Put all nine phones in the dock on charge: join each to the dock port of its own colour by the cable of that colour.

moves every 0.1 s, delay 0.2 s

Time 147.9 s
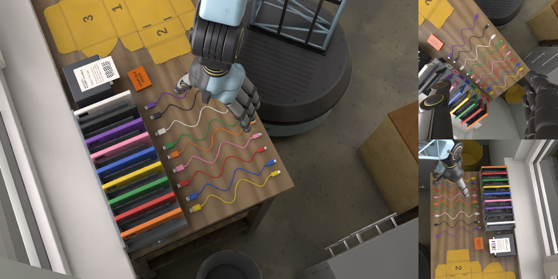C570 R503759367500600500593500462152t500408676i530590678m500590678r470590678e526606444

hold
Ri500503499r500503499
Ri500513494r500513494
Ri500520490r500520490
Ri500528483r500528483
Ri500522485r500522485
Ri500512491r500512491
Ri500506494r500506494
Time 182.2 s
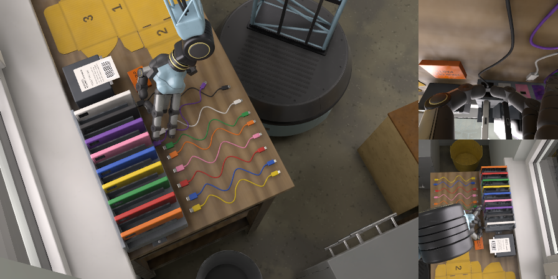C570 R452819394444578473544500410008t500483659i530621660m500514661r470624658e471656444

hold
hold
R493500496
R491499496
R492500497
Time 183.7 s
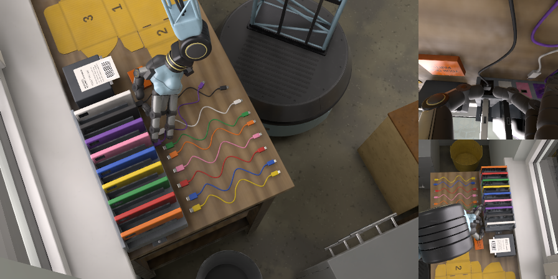C570 R450818392443577471546501411017t500479658i530623658m500520659r470626655e471655444

Ri500503497
Ri500503498
R501499500
R503495500i500501499
R506491498r500497502e503493502
R513486492498501499500t500499500i500499501r500498502
R520483485496501499500r500499500
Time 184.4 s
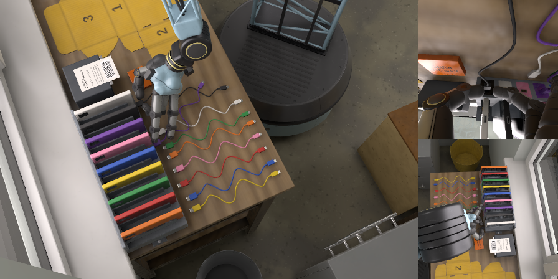C570 R451818393443577472546501411016t500480658i530626656m500519660r470627655e471655444

R525485477494501499500r500503497
R526490472493501499500e504500492
R522495472494501498500r500503497e501505492
R519499476495500499500
R514504481496500499500
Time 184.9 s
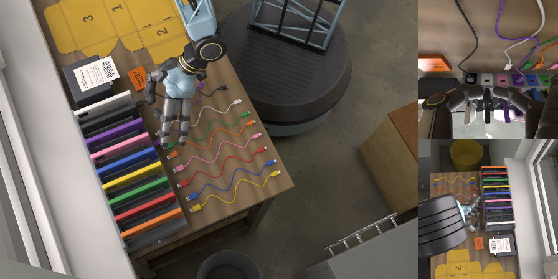C570 R461811384444576467544493411017t500479658i530624657m500519660r470622659e475651442

R509508485
R503508492499500500500r500503497
R501507497
R500504499
Rr500503497
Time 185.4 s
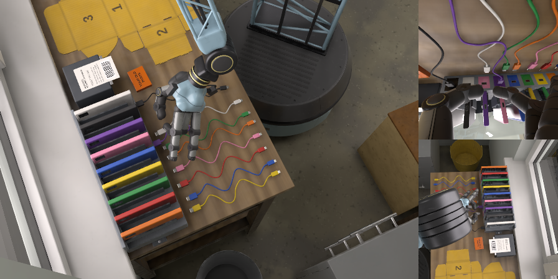C570 R467813375445575463543488411017t500479658i530624657m500519660r470621660e475655437

R500500500
hold
Rr500503497
hold
Rr500503497
Rr500503497
hold
R500502503
R500506507500499500500
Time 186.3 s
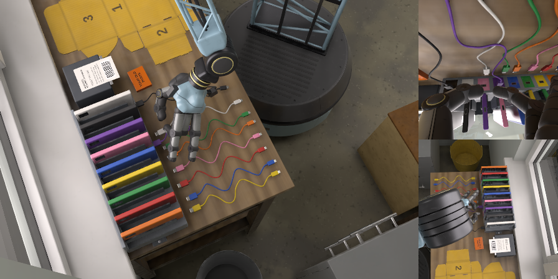C570 R467814374445575463544488411017t500479658i530624657m500519660r470616664e475657436

R500512510500498500500r500506495e490513506
R500517510500497500500e488518506
R502519502e491519499
R503516492r500505496
R502512488r500505496
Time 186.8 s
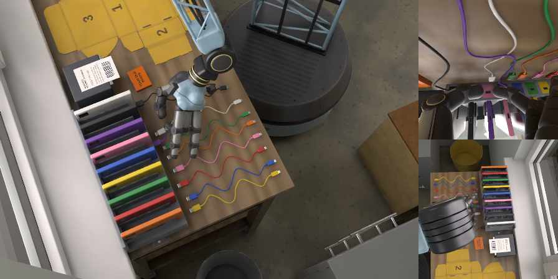C570 R467819378446575461546488412017t500479658i530624657m500519660r470618663e471661438

R499509491r500505496
R499507497r500504496
R499506499
hold
R500502500
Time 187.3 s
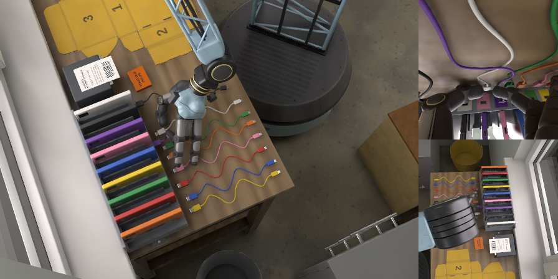C570 R467825374446575461546488412017t500479658i530624657m500519660r470623658e471667434

Rt500500501
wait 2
Rt500503501m500496500
Rt500504501m500495500
Rm500495500
Rt500504500m500495500
Rt500499500m500499500
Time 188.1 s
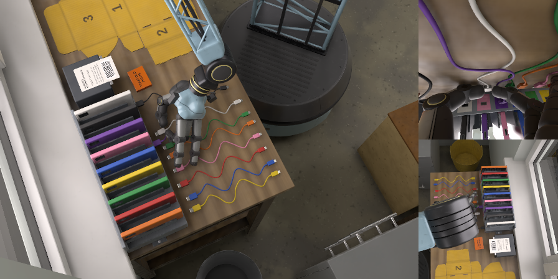C570 R467825374446575461546488412012t500481658i530624657m500516660r470624657e471668434

Rt500506497i500497503m500488494r500497503
Rt500513492i500493506m500477485r500493506
R500501500t500518489i500493506m500470479r500493506
Ri500492506r500492506
Rt500519488i500492506r500492506
